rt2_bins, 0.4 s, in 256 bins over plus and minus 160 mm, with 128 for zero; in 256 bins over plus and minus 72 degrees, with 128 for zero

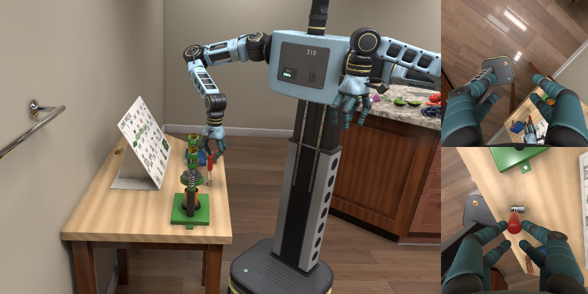R 322 -220 887, 0 0 -100, 39 -92 0, 20, tips 18 -18 131, 19 18 132, -19 15 131, -19 -14 131. L 303 278 1166, -1 0 -100, 98 -18 -1, 54, tips 18 35 131, 19 -35 131, -19 -36 131, -19 35 131. Base. Camera 1246 633 1455, -69 -61 -39, -68 73 6

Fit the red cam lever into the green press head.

0 128 128 128 128 128 128 208 128 127 128 128 128 128 128 123 128 128 133 128 128 128 128 128 128 128 132 128 128 128 128 128 128 128 128 128 128 128 128 128 128 128
